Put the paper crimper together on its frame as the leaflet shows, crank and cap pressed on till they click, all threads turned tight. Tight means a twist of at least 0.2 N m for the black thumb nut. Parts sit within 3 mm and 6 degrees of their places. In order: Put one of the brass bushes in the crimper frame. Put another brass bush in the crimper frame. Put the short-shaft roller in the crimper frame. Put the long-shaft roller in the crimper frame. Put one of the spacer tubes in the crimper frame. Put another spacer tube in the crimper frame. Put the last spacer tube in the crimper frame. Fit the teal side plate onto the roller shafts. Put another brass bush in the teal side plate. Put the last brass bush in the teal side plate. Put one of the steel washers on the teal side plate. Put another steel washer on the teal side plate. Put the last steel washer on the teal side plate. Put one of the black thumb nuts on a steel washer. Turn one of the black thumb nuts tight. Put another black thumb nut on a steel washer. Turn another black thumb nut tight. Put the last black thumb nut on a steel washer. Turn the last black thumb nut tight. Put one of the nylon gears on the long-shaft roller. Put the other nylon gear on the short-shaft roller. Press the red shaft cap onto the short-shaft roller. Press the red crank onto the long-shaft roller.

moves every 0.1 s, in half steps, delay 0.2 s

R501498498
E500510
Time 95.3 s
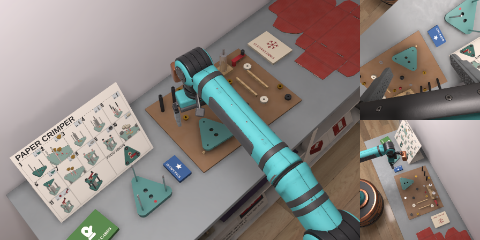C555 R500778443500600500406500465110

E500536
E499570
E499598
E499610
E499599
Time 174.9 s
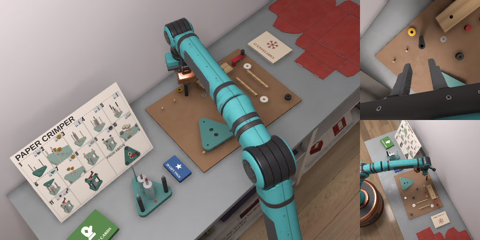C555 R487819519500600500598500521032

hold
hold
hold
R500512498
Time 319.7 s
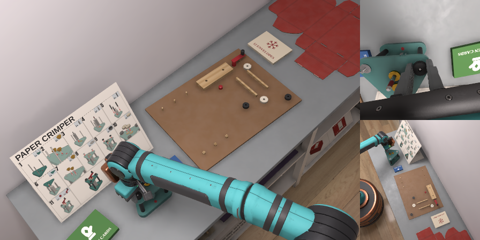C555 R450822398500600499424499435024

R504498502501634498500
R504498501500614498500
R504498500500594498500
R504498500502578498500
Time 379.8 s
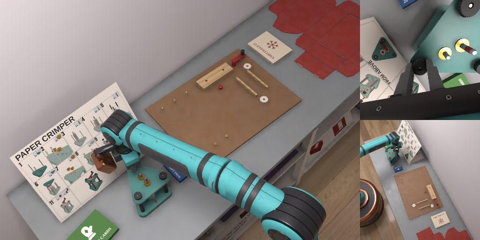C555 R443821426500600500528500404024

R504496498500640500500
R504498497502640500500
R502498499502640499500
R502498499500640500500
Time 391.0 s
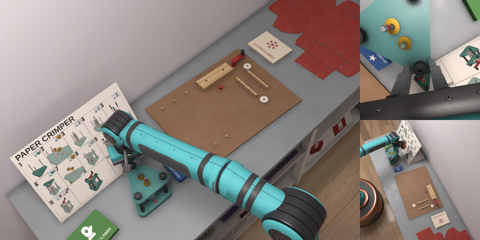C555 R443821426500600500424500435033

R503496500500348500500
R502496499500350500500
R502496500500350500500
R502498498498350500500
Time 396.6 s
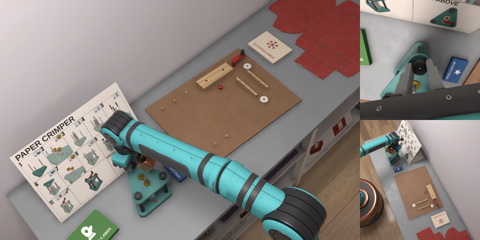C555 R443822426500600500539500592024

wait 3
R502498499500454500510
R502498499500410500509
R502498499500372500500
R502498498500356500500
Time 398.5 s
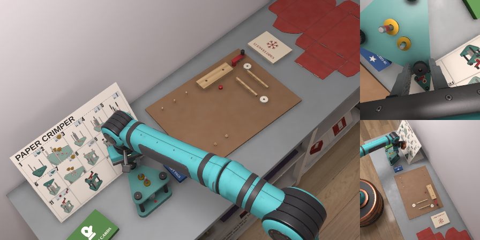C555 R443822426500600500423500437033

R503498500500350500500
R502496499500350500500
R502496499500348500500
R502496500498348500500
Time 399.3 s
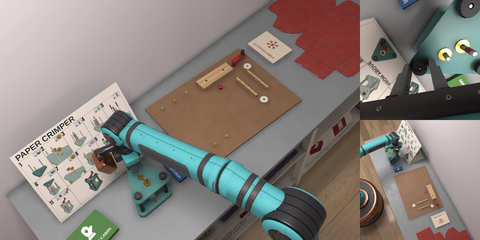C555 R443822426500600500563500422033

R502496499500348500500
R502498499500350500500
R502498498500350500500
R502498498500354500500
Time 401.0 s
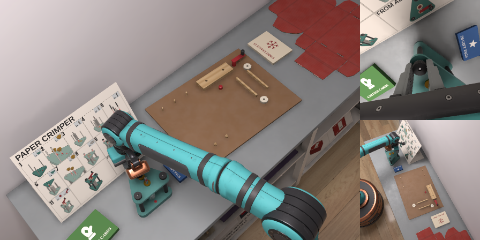C555 R443822426500600500595500532025

R504496499500640500500
R504496500500642500500
R504496499500642500500
R504496498500642500500
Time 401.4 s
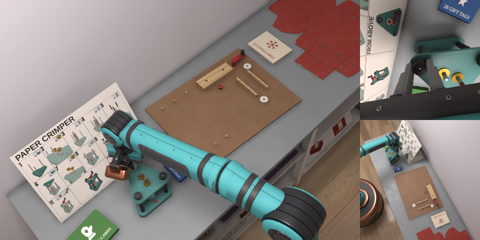C555 R443822426500600500585500447025

R504496499500640500500
R504496498500640500500
R505496499500642500500
R505496498500642500500
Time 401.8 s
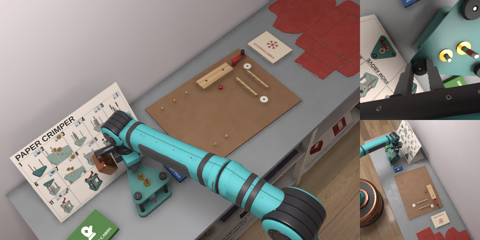C555 R443822426500600500533500405025

R504496499500642500500
R504496498500642500500
R504496499500642500500
R505496497500642500500
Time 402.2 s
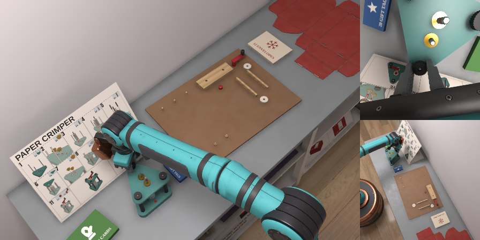C555 R443822426500600500448500415025

R505496496500640500500
R504496498500640500500
R504496498500640500500
R503496497500642500500
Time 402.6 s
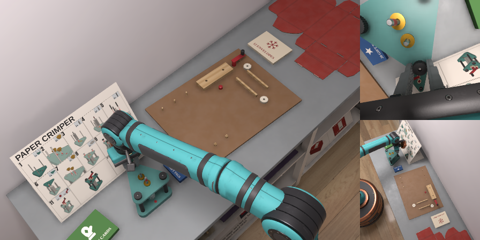C555 R443822426500600500403500476025

R505496497500642500500
R504496498500642500500
R503496497500642500500
R504496498500642500500
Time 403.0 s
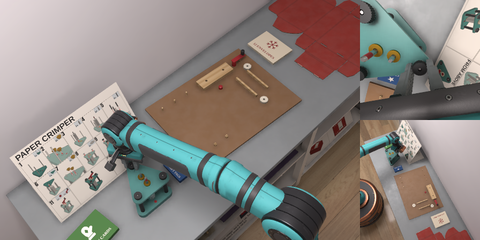C555 R443822426500600500410500543025

R503496498500642500500
R503496497500642500500
R504496498500640500500
R503496497500640500500
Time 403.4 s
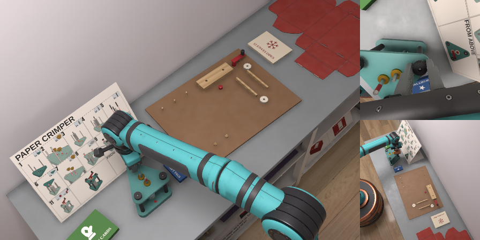C555 R443822426500600500467500594025

R502496498500622500500
R502496498500582500500
hold
hold
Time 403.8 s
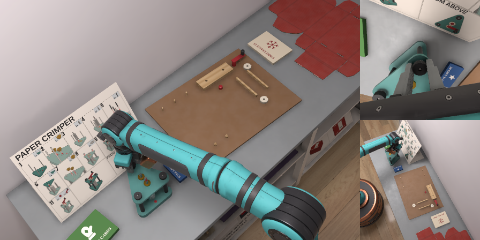C555 R443822426500600500534500594025

hold
hold
R504496498500456500510
R504496498500412500508
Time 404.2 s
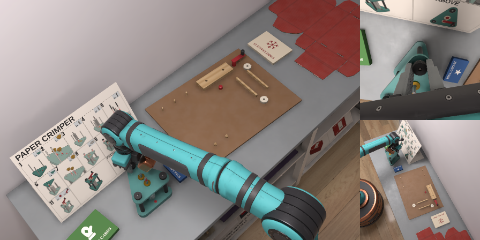C555 R443822426500600500539500592025

R504496499500374500500
R502498500500362500500
R502498500500358500500
R502498498500358500500
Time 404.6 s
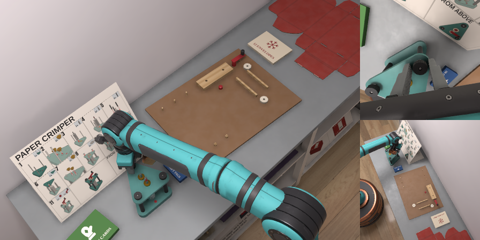C555 R443822426500600500485500599033

R503498499500356500500
R503496499499356502500
R501496499500356503500
R502496499501356502500
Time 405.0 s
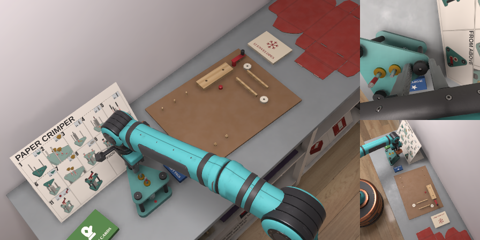C555 R443822426501600500419501559033

R504498498501356502500
R504498499500356500500
R502498500500358500500
R502496498500358500500
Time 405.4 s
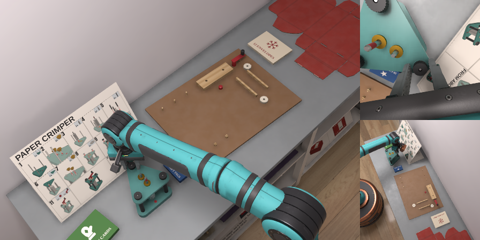C555 R443822426500600500404500474033

R503496499499358502500
R504496498499364502500
R503498500500400500500
R502498499
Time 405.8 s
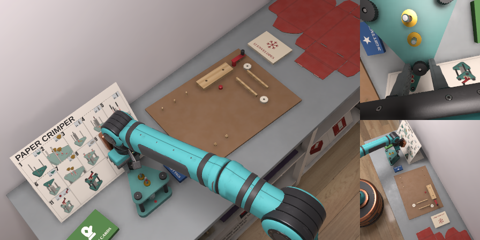C555 R443822426500600500442500419033

R502498499500478500500
hold
hold
hold
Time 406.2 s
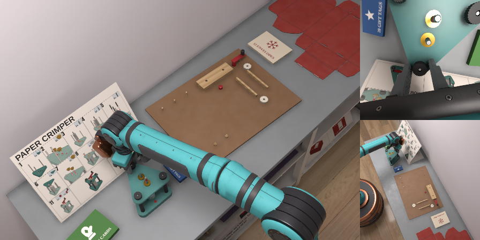C555 R443822426501600500464500407033

hold
R502496499501542502467
R502496499501584502500
R502496499500620500500
R502496499500632500500
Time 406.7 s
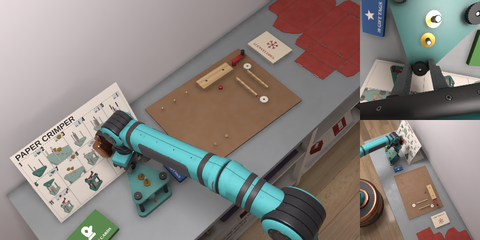C555 R443822426500600500455500411025

R502496499500636500500
R503496500500636500500
R503496499500638500500
R502496499500634500500
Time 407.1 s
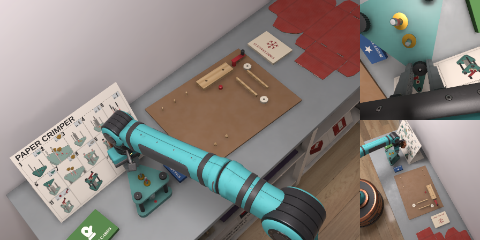C555 R443822426500600500408500462025

R504496500500616500500
R504496500500594500500
R504496499500578500500
R504496499500570500500
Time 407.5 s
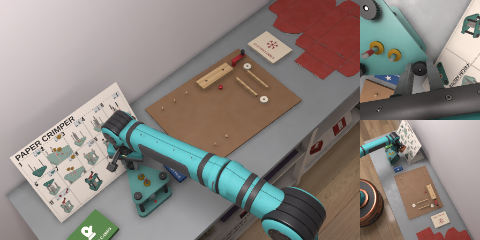C555 R443822426500600500407500537025

R504496500500566500500
R504496500500566500500
R504496499500566500500
R504496499500566500500
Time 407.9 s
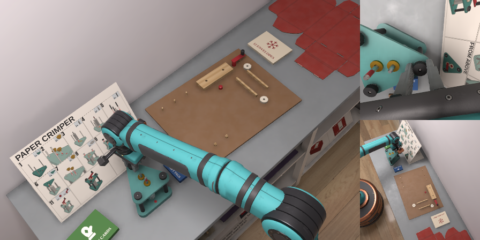C555 R443822426500600500424500565025

R504496498500566500500
R506496499500566500500
R505496499500566500500
R505496498500564500500
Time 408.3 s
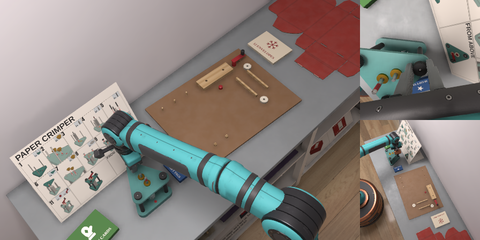C555 R443822426500600500453500588025

R504496500500554500500
R504496499500540500500
R504496499500530498500
R504496499500524500500
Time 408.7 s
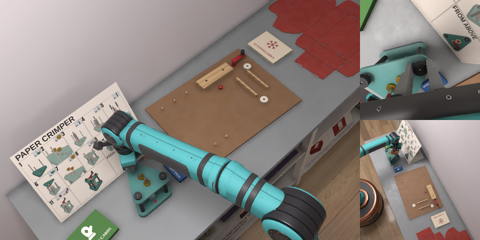C555 R443822426500600500487500599025

R506496499500522500500
R506496498500522500500
R502496498500498500500
hold
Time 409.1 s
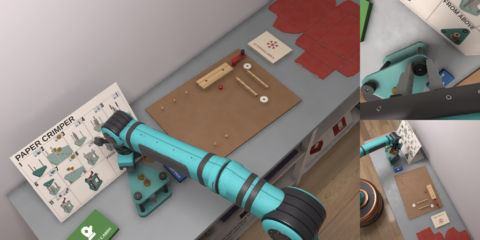C555 R443822426500600500498500600025

hold
hold
hold
R502496498500514500500
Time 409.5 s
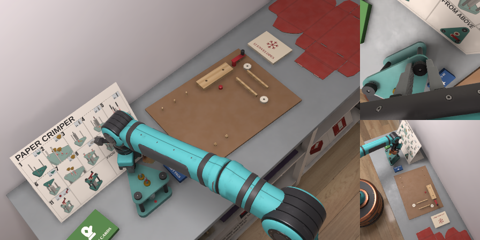C555 R443822426500600500497500600025

R502496498500528500500
R502496498500528500500
R502496498500520500500
hold
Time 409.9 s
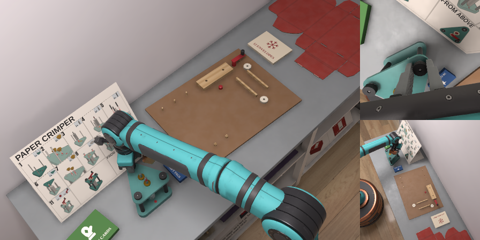C555 R443822426500600500504500600025

hold
hold
hold
hold
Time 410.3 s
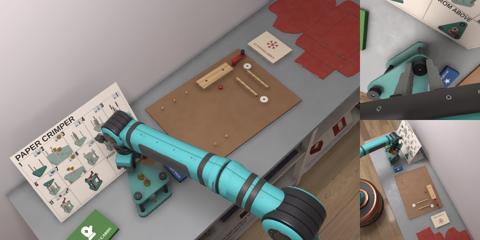C555 R443822426500600500510500600025

R502496498500500500510
R502496498500500500508
hold
R504498500
hold
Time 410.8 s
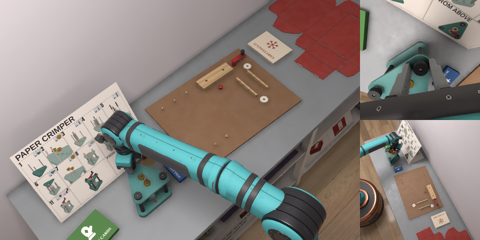C555 R443822426500600500510500600033

hold
hold
R502476500
R508456503
R534444523
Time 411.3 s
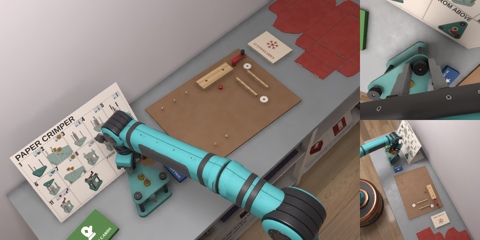C555 R443822426500600500510500600033

R567450546500500500509
R601470570
R623492587
R636512593
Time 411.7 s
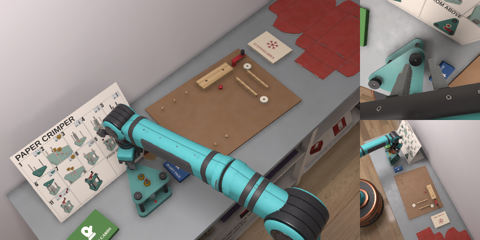C555 R451814432499600500510500600042

R640522597
R642530599
R640532599
R642534599
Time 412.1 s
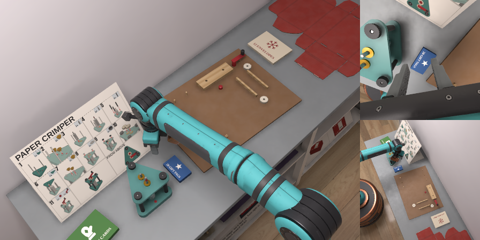C555 R469816445499600499510501600042

R640532597
R642534597
R640534599
R640534599
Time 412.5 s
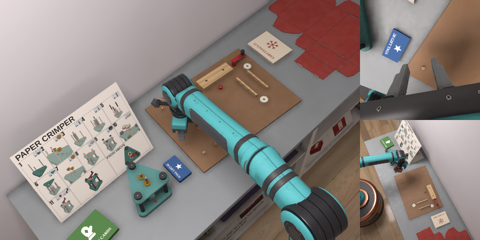C555 R494822462499600499510501600042

R642534599
R640534599
R642534599
R640534599
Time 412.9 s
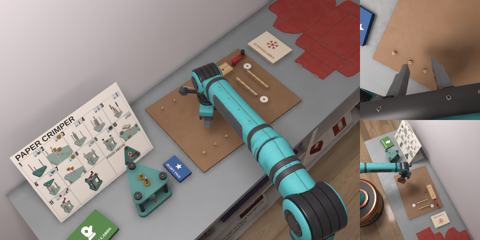C555 R513827476499600499510501600042

R640534599
R640534599
R638534597
R631532592
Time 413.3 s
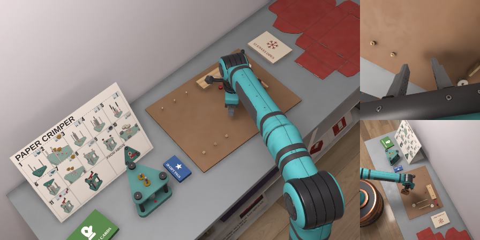C555 R535833492499600499510501600042

R619528583
R599524569
R576518553
R547512532
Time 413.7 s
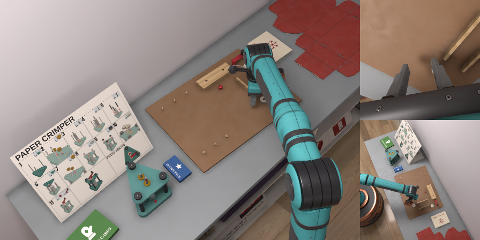C555 R555838507499600499510501600042

R524504516
hold
hold
hold
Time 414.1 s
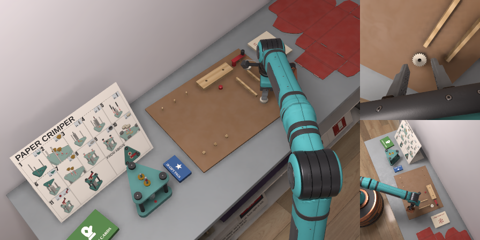C555 R563840512499600500510500600042

hold
hold
hold
R496498496
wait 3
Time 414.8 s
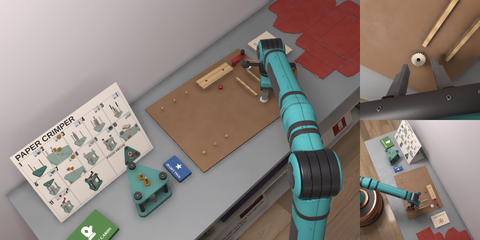C555 R563840512500600500510500600042

R498496498
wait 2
R499512494
R503528492
R503542492
R503546494
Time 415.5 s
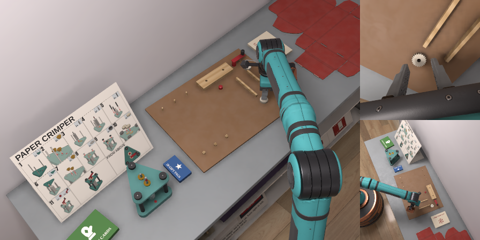C555 R563841512500600500510500600042

R502540496
R500532496
hold
hold
